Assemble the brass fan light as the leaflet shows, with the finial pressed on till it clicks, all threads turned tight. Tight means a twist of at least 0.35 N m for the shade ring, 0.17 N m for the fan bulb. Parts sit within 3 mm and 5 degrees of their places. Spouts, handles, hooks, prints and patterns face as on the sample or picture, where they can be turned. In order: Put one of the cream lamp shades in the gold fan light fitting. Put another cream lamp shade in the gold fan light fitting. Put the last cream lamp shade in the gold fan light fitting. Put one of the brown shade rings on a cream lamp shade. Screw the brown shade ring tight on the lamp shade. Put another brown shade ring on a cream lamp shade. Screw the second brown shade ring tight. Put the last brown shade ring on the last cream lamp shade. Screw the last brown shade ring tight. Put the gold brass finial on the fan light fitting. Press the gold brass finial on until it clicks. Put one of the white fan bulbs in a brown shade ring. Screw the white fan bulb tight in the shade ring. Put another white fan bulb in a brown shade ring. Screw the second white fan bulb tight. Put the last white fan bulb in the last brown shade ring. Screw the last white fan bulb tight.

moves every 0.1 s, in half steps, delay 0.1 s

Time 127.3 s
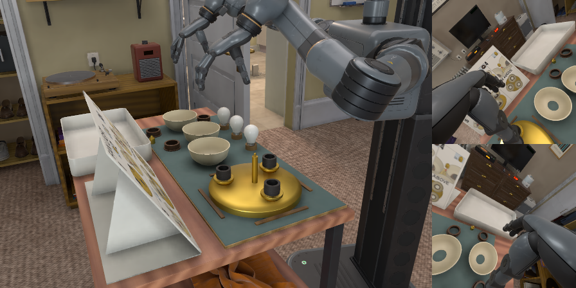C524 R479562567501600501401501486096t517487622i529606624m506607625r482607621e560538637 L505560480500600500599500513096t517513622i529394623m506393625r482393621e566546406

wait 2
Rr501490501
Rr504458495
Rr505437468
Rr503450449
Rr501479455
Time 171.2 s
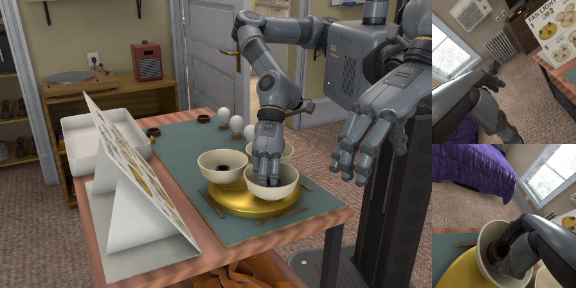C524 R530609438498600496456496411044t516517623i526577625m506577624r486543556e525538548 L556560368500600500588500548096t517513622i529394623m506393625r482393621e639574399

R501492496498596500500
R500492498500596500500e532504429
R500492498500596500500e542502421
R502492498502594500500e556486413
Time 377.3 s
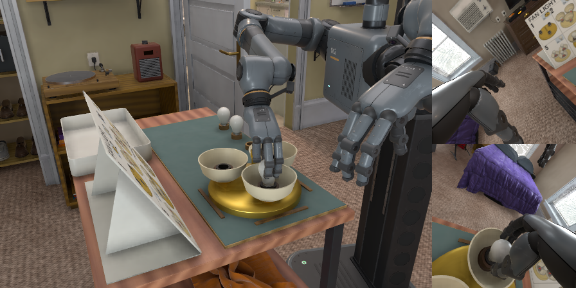C524 R528598437500600500523500403052t517512624i527581625m506581624r487540567e526539547 L557560368500600500588500548096t517513622i529394623m506393625r482393621e639575399

R500500500502406500500
R502500500500414502500
R502502500500436500500e537512434
R500500502500462500500
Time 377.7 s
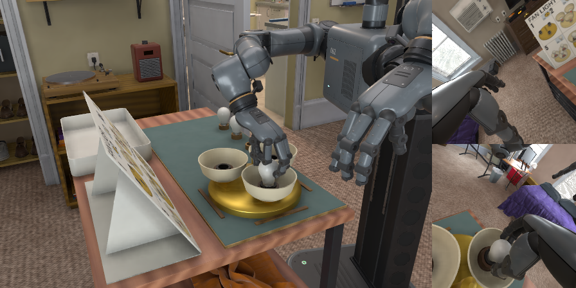C524 R528599436500600500575500433052t517512624i527581625m506581624r487540567e532549534 L557560368500600500588500548096t517513622i529394623m506393625r482393621e639574399

hold
hold
R500500500
R500500500
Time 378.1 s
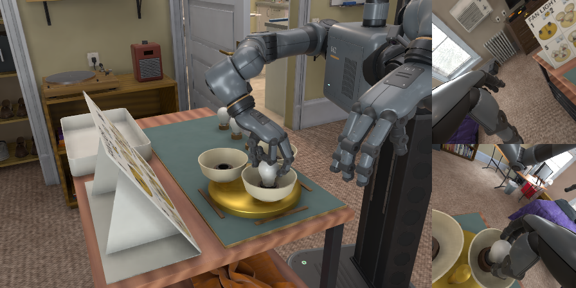C524 R528598437501600500582499442052t517512624i527581625m506581624r487540567e533548531 L557560368500600500588500548096t517513622i529394623m506393625r482393621e639574399

hold
Re498508500
Re502520498
Rt500506500i499494500m500494500e500516502
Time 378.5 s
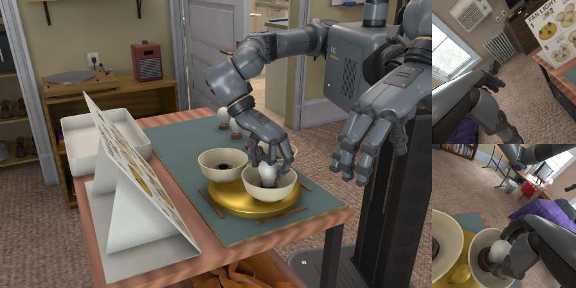C524 R528599437500600500582500442052t517512624i527581625m506581624r487540567e533550531 L557560368500600500588500548096t517513622i529394623m506393625r482393621e638575399

R500498500500502502500t500512500i499488500m500488500
R500500500500506502500t500512500i499488500m500488500
R500500502500508500500t500502499i500500499m500500499
R498502502500522500500t501510498i500498499m500498498r500500498
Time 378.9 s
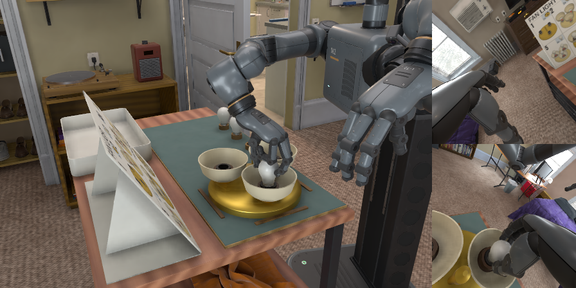C524 R528598436500600500580500440041t516517624i526574625m506574626r487540567e532551533 L557559368500600500588500548096t517513622i529394623m506393625r482393621e639575399

R496502501500540500500t502517496i500494498m500495497r500500497e473488544
R498500502500562500500t502517497m500493498r500500497
R500500502500580500500t501518497i499489499m500490498r500500497
R500500500500588500500r500500497e476468559
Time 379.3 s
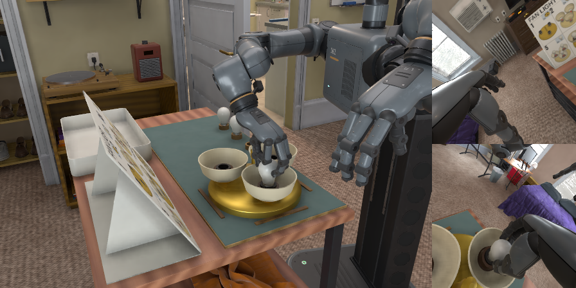C524 R528599437499600501554501416040t517519623i526576624m506575624r487540564e526547544 L557560368500600500588500548096t517513622i529394623m506393625r482393621e639575399

R500500500498586500500r500500497
R500500500498582500500i499489498r500500497e498444522
R500500500500580500500e509432504
R498502500500580498500r500501497
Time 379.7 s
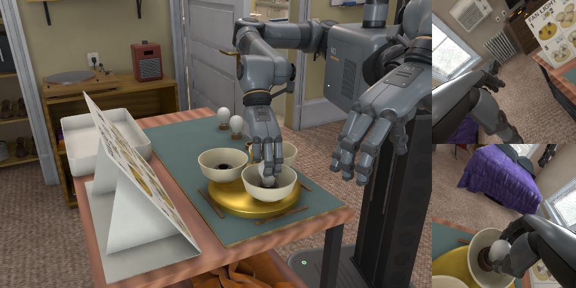C524 R528599437500600500495500400039t517519624i526575625m506575625r487540560e526536550 L557559368500600500588500548096t517513622i529394623m506393625r482393621e639575399

R498502502500584498500
R498500502500594500500
R498502500500602500500i499490498m500492498r500501499e527486444
R498502500500606500500
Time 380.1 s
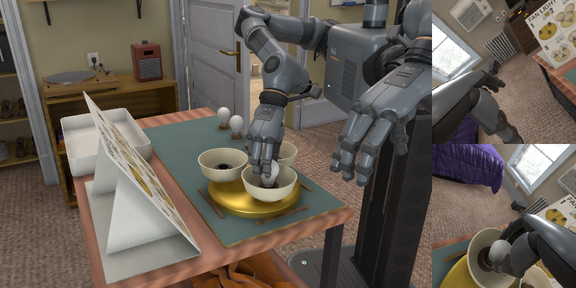C524 R528599437500600501435500424039t517519624i526575625m506574624r487541557e529531542 L557560368500600500588500548096t517513622i529394623m506393625r482393621e639575399

R498500500500604500500
R498500500500582500500
R498500502500554500500e529500457
R498500502500528500500
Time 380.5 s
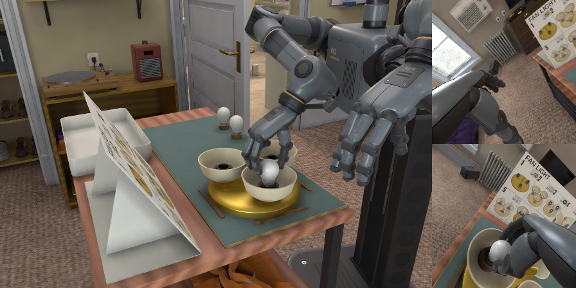C524 R528598437500600500402500480039t516518624i526575624m506574624r487542557e537532530 L557560368500600500588500548096t517513622i529394623m506393625r482393621e639574399

hold
hold
hold
Rt501510498i500496499m500496499
R500502502500498500500t500501500i500500501m500500501
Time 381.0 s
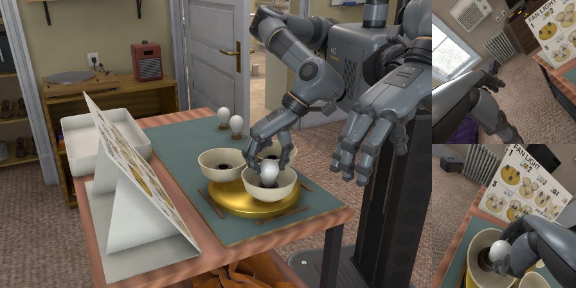C524 R528598437500600500401500488040t516518624i526575624m506574624r487542557e538532528 L557560368500600500588500548096t517513622i529394623m506393625r482393621e639574399

R500502502500496500500t500499500i500501500m500501500
R500502500500496500500t500499500i500502500m500502500
R500502500500492500500t500499500m500502500
R500500500500484500500t500498500i500503500m500503500
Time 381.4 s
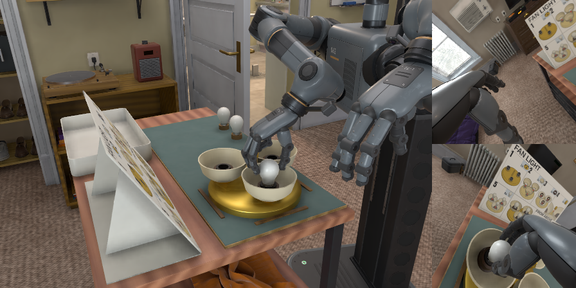C524 R528599437500600500401500485044t517515624i526577625m506576625r487542557e537532529 L557560368500600500588500548096t517513622i529394623m506393625r482393621e639574399

R500500500500460500500t500495500i500504500m500505500r500499504
R500500502500436500500r500498506
R500500502500416500500t500498500r500498506e463498566
R500500502498404500500t500501500r500499505
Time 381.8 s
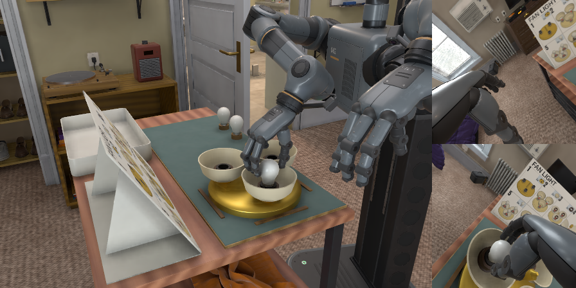C524 R528599437499600501416500445053t517511624i527580625m506581625r487540562e531531538 L557560368500600500588500548096t517513622i529394623m506393625r482393621e639575399

R502500502500398500500r500500504e469506563
R502498500500398500500
R500498500498406498500e488500530
R498498500498416498500
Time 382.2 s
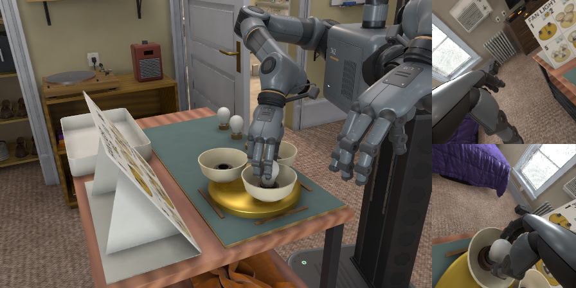C524 R528599437500600501474501403052t517512624i527581625m506581625r487540566e527532549 L557559368500600500588500548096t517513622i529394623m506393625r482393621e639575399

R498496500498420500500
R500498500500420500500e496544491
R500500500500420500500
R500500498500414500500
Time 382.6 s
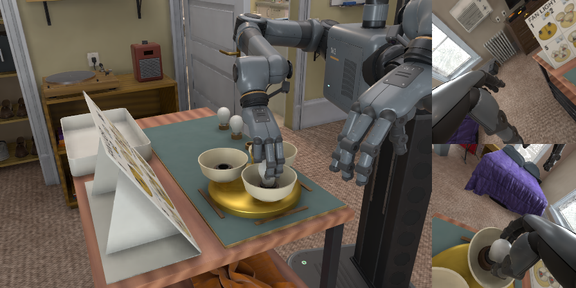C524 R528599437500600501532501405052t517512624i527581625m506581625r487540566e526541547 L557559368500600500588500548096t517513622i529394623m506393625r482393621e639575399

R500500500500406500500
R502500500500418500500
R502502500500440500500e537502438 Le500502500
R502500500500466502500
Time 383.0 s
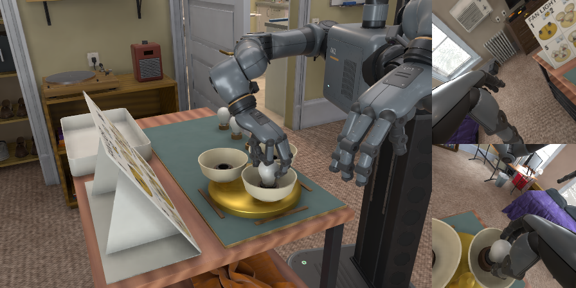C524 R528599437501600500578500438052t517512624i527581625m506581625r487540566e532549533 L557560368500600500588500548096t517513622i529394623m506393625r482393621e639575399

hold
hold
R498500502
hold
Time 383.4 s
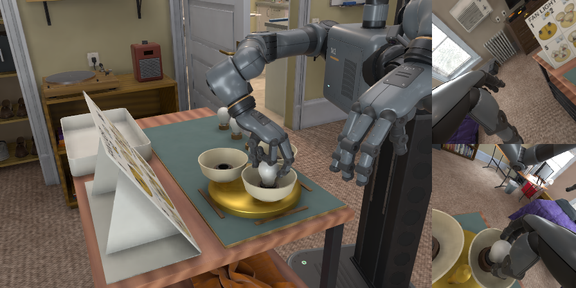C524 R528599437500600500582500442052t517512624i527581625m506581625r487540566e533548531 L557560368500600500588500548096t517513622i529394623m506393625r482393621e639575399

hold
hold
Re502512498
Re502522498
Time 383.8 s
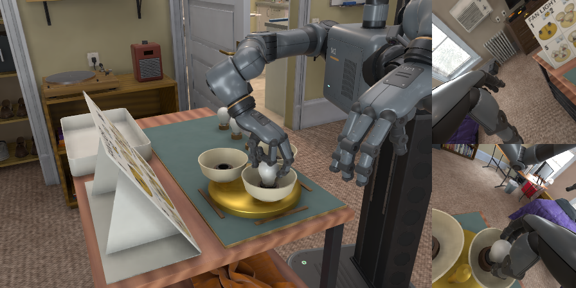C524 R528599437500600500582500442052t517512624i527581625m506581625r487540566e533549531 L557560368500600500588500548096t517513622i529394623m506393625r482393621e639575399

Rt500504500i500496500m500495500e502524498
R500500500500502500500t500510500i499490500m500490500e499518504
R500500500500506500500t500512500i499488500m500488500e495516507
R498500502500508500500t500501500i500499500m500499500 Le502498500
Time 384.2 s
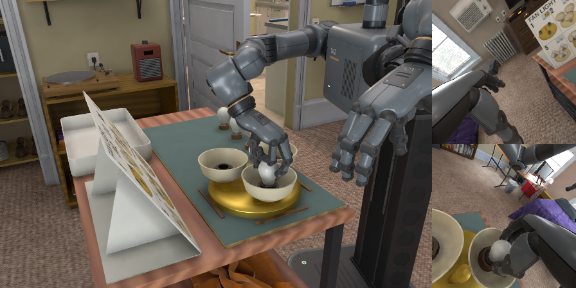C524 R528599436500600500581500441041t516517624i526575625m506574625r487540566e533551532 L557560368500600500588500548096t517513622i529394623m506393625r482393621e638575398

R496500501500516500500t501508498i500499499m500498498r500500499
R496500501500534500500t502515497i500495498m500494497r500500497
R498500502500556500500t502517496i499492498m500492497
R500500502500576500500t501518496i499489498m500490497r500500497
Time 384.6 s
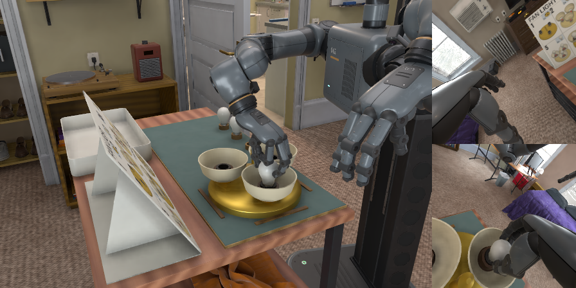C524 R528599437500600501564501423040t517519623i526576624m506575624r487540564e528550539 L557560368500600500588500548096t517513622i529394623m506393625r482393621e639574399

R500500502500586500500r500500497e473472566
R500500500498586500500r500500497
R500498500498582500500t501517497m500490498r500500497
R498500500498580500500e504440513
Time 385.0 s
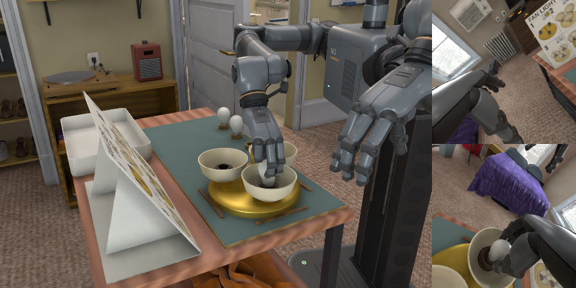C524 R528599437499600500507500400039t517519623i526575624m506575624r487540560e525541550 L557559368500600500588500548096t517513622i529394623m506393625r482393621e639575399

R498500500500584498500r500501498
R498500500500586498500
R498500500500594500500
R498500500500602500500r500501498
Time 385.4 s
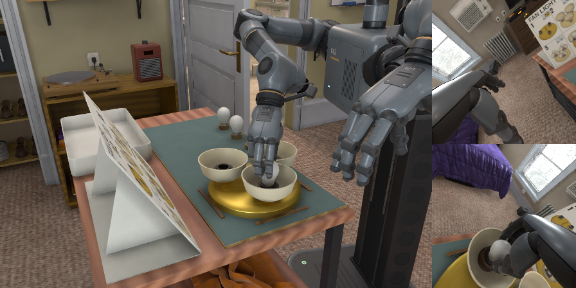C524 R528599437500600501446501416039t517519624i526575624m506574625r487541558e527534546 L557559368500600500588500548096t517513622i529394623m506393625r482393621e639575399

R498500500500606500500e533490433
R498500500500606500500
R498500500500586500500
R498500502500560500500
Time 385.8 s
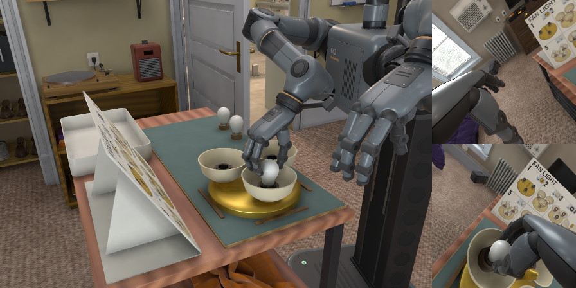C524 R528599437500600500404500473039t516518624i526574624m506573625r487542556e534534532 L557560368500600500588500548096t517513622i529394623m506393625r482393621e639575399

R498500502500532500500
R498500502500512500500
hold
hold
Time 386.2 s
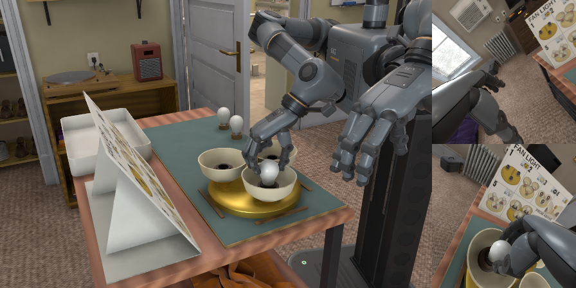C524 R528599437500600500401500488039t516518624i526574624m506574625r487542556e537535529 L557560368500600500588500548096t517513622i529394623m506393625r482393621e639575399

R500500500t501512498i500495499m500495498r500501500
R500500500500498500500t500502500i500499500m500499500r500501500
Rt500499500i500501500m500501500r500499500
R500500502500496500500t500499500i500501500m500501500r500499500e499492504
R500502500500492500500t500499500i500502500m500502500
R500502500500484500500t500498500i500503500m500503500
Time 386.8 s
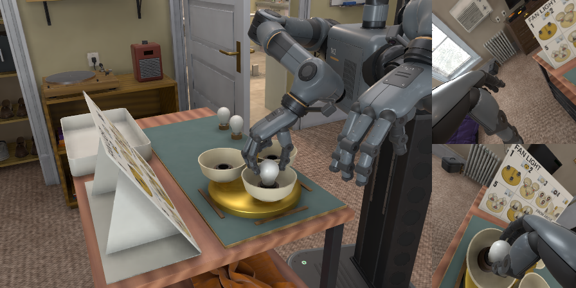C524 R528599437500600500401500484044t517515624i526576624m506575625r487542556e537534529 L557560368500600500588500548096t517513622i529394623m506393625r482393621e639575399

R500500502500460500500t500495500i500505500m500506500r500499503
R500500502500434500500r500499505
R500500502498412500500t500498500r500498506e460498568
R502500502498400500500t500501500r500499506
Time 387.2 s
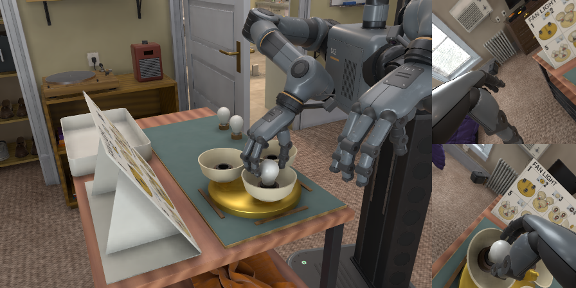C524 R528599437499600501417500444053t517511624i527580624m506581625r487540561e531533539 L557560368500600500588500548096t517513622i529394623m506393625r482393621e639574399

R502500502500394500500r500500505
R500500500500396500500e480506549
R500498498498406498500e491498527
R500496498498416498500r500500501
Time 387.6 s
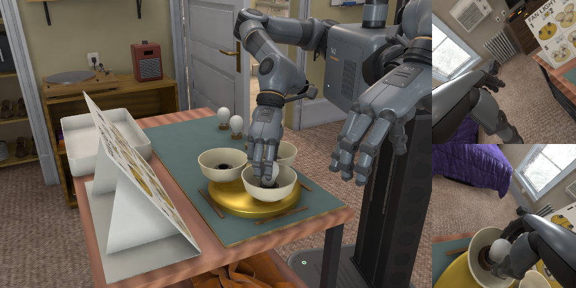C524 R528600437500600501477501403052t517512624i527581624m506581625r487540566e526534549 L557560368500600500588500548096t517513622i529394623m506393625r482393621e639575399

R500498500498420500500
R500500500500420500500e499544485
R498500500500420500500
R500498500500416500500
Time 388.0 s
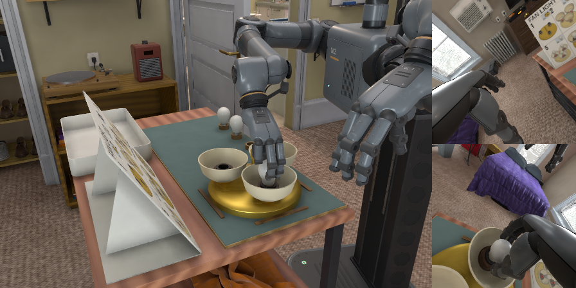C524 R528599437500600500535500406052t517512624i527581624m506581625r487540567e526543546 L557559368500600500588500548096t517513622i529394623m506393625r482393621e639574399

R500500500500406502500
R500500500500408502500e549518408 Le500498500
R502502500500428500500e551488416
R502500500500454500500
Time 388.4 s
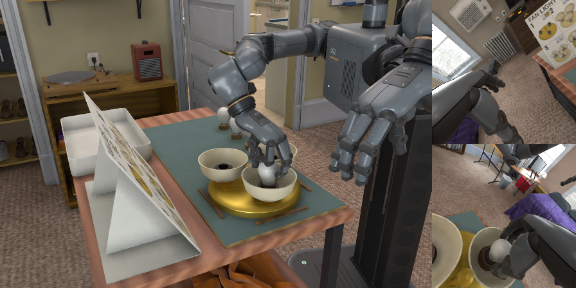C524 R528599437500600500583499444052t517512624i527581624m506581625r487540567e534548530 L557560368500600500588500548096t517513622i529394623m506393625r482393621e639574399

R500498502502478502500e525486464
hold
hold
hold
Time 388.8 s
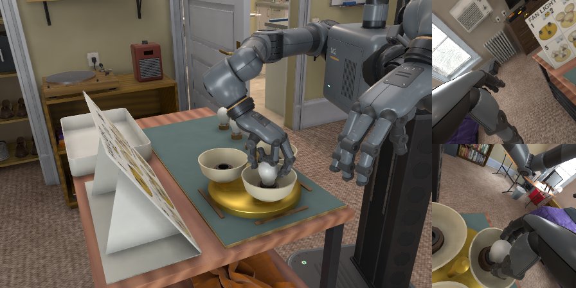C524 R528599437500600500588500452052t517512624i527581624m506581625r487540567e537546526 L557559368500600500588500548096t517513622i529394623m506393625r482393621e639574399

hold
Re498510502
Re497520504
Rt500504500i500496500m500495500
R500500500500502500500t500510500i499490500m500490500
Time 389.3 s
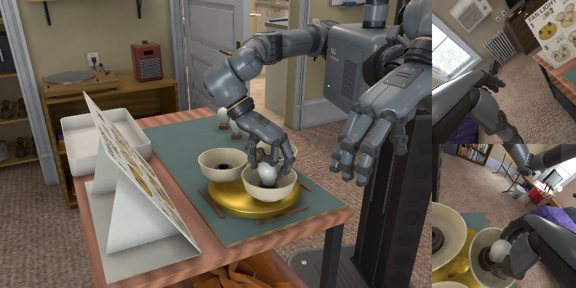C524 R528599437500600500588501452051t517513624i527580624m506581625r487540567e537549527 L557560368500600500588500548096t517513622i529394623m506393625r482393621e639574399

R500500500500506500500t500512500i499488500m500488500
R500500502500508500500t500500499i500501500m500499499
R498500502500516500500t501509498i500498499m500497498r500500499e483510523
R496502501500534500500t502519496i500493499m500493497r500500497
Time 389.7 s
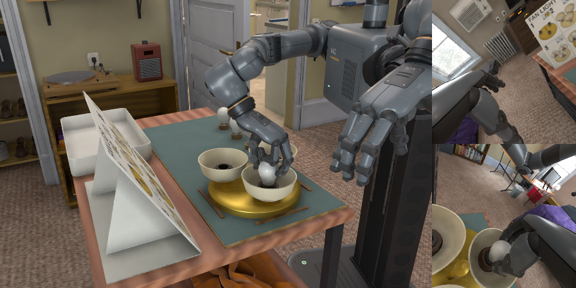C524 R528599437500600501585501448042t516517624i526576625m506576625r487540567e535550529 L557560368500600500588500548096t517513622i529394623m506393625r482393621e639574399

R498500502498556500500t503525494i499488498m500488496
R498500502498580500500r500500497
R500500502500592500500t502525494i499485497m500485496r500500497e463460576
R500500500500590500500t501524494r500500497
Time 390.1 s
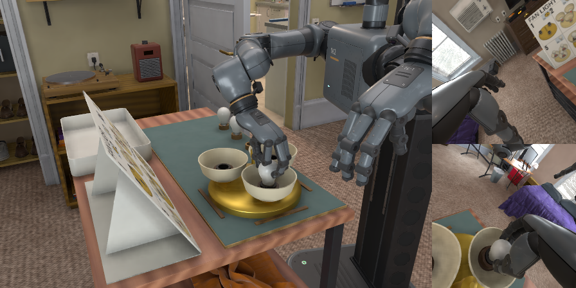C524 R528599437500600501552501415039t517520623i526576625m506575624r487540563e526547545 L557559368500600500588500548096t517513622i529394623m506393625r482393621e639574399

R500500500498582500500r500500497
R498500502498578500500m500487496r500500497
R498500502500578500500
R498500500500580500500m500486496r500501498
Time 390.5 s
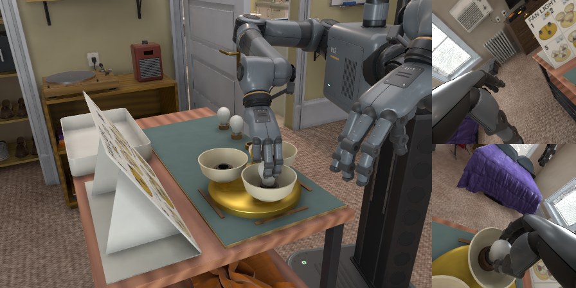C524 R528599437500600500495500400038t517520623i526575625m506575625r487540559e526534549 L557560368500600500588500548096t517513622i529394623m506393625r482393621e639574399

R498500500500588500500
R496500499500598500500
R496502499498598500500r500501499
R496502499498584500500
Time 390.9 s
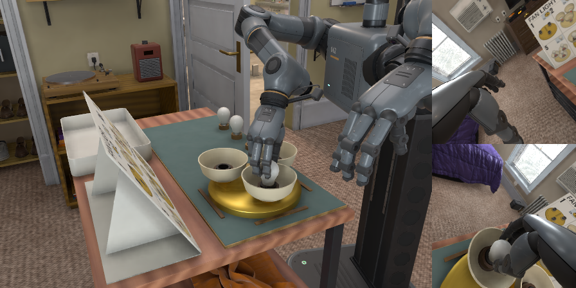C524 R528599437500600501434500425038t517519623i526575625m506574625r487541558e529532542 L557559368500600500588500548096t517513622i529394623m506393625r482393621e639574399

R496502501500566500500e527492454
R496502501500552500500
R496502501500544500500t504526493m500487496r500501499
R497502504500536500500
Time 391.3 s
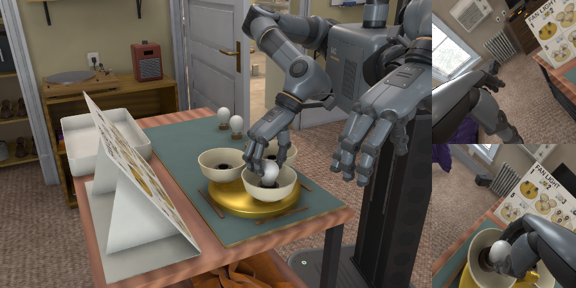C524 R528599436500600500408500461038t512519623i526573624m506574624r487542557e534531534 L557560368500600500588500548096t517513622i529394623m506393625r482393621e639574399

R497502504500526498500t510527494i499489498
hold
Rt512527494m500489497
hold
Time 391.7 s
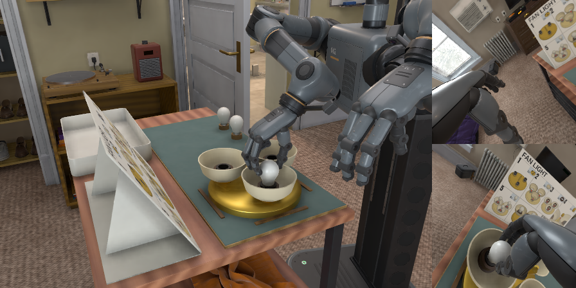C524 R528599437499600499403499475037t511519623i526573624m506572624r486543556e535532532 L557559368500600500588500548096t517513622i529394623m506393625r482393621e639574399

Rt513528493m500490497
R500504502502506498500
R500506502502512498500
R502508500500516498500
R502508500500516498500t514528493
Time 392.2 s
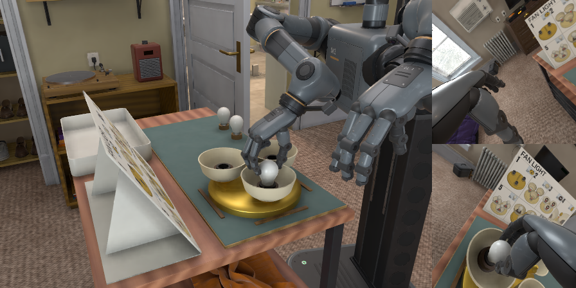C524 R527599437499600500402499479037t512519623i526573624m506572624r486543556e536532530 L557559368500600500588500548096t517513622i529394623m506393625r482393621e639574399

R502508500500514498500
hold
R502508498t515527493i499487497
hold
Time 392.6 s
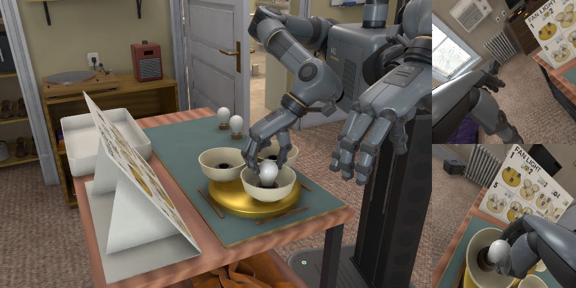C524 R527599437498600500401498484036t512519623i526574625m506572624r486543556e537532529 L557559368500600500588500548096t517513622i529394623m506393625r482393621e639574399

hold
hold
R504506499501502496500t508514498i499493499m500495499
R502504498501500496500t499500500i500499500m500499500
R502502498500498498500t500499500i500501500m500501500
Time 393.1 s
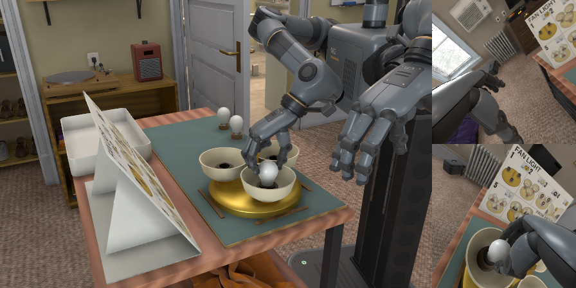C524 R527599437499600500401499484037t513519623i526575624m506572624r486543556e537532530 L557559368500600500588500548096t517513622i529394623m506393625r482393621e639574399

R504498499500498498500t500499500i500502500m500502500
R504480499t501499500i500502500m500502500
R502458502500498498500t501498500i500502500m500503500
R493450525500490500500t502492500i501508500m500508500r500499504e484468538
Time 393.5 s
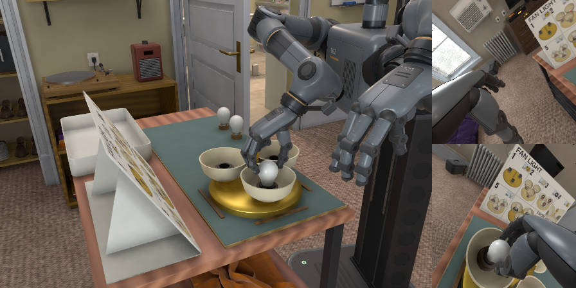C524 R527596437499600500402500483042t513517623i526577624m506574624r486543556e537531531 L557560368500600500588500548096t517513622i529394623m506393625r482393621e639574399

R484456552500480500500t503493500i501507500m500508500r500497506e468466569
R475474577500470500500i500503500r500498507e456476597
R471492588500464498500t502499500r500499506e455488614
R472504590500462498500r500500504e460500621
